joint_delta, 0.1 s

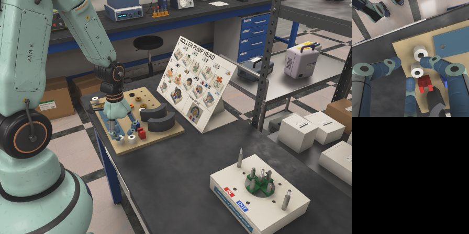R joints -9 13 141 -3 20 -13, 294 49 78, 0 0 -100, 91 42 0, 37, tips 0 -26 147, 23 13 147, -23 14 147. Torso joints 302. Base. Camera -112 -650 691, 58 58 -58, 70 -72 -3

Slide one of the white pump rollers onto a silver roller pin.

R506512477502511573501t500500500i499500500m500500500 B500500500
